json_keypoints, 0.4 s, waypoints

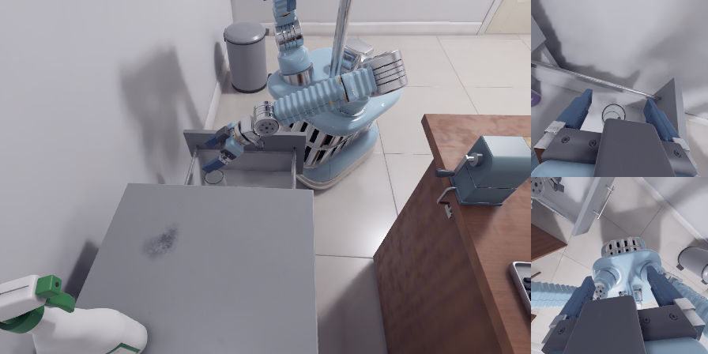R 312 14 506, 0 0 -100, 0 -100 0, 94. L 688 108 201, 64 -49 -59, -61 -79 0, 94. Camera 932 699 877, -37 -48 -79, -76 65 -4
{"right": {"points": [312.5, 14.5, 625.8, 312.1, 71.4, 505.7, 312.2, -42.6, 505.8]}, "left": {"points": [611.2, 167.3, 271.5, 652.8, 63.1, 200.4, 722.7, 153.0, 200.8]}}

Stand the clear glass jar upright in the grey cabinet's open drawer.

{"right": {"points": [312.2, 14.5, 625.8, 312.0, 71.4, 505.8, 312.1, -42.6, 505.9]}, "left": {"points": [611.8, 167.5, 313.3, 653.4, 63.0, 242.5, 723.5, 152.8, 242.8]}}
